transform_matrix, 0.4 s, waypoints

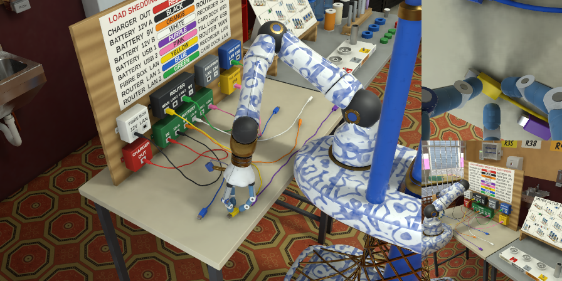R 285 337 28, 2 23 -97, -14 -96 -23, 22, tips 0 -19 147, 17 10 147, -16 9 146. Base. Camera -273 1089 975, 52 -61 -60, -80 -60 -8
matrix: 0.990 -0.143 0.022 0.285 -0.144 -0.962 0.232 0.337 -0.012 -0.232 -0.973 0.028; gripper: 0.022; thumb: 0.000 -0.019 0.147; index: 0.017 0.010 0.147; middle: -0.016 0.009 0.146
base: 0.000 0.000 0.000

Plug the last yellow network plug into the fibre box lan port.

matrix: 0.988 -0.152 0.026 0.284 -0.153 -0.961 0.232 0.337 -0.011 -0.233 -0.972 0.024; middle: -0.017 0.010 0.147
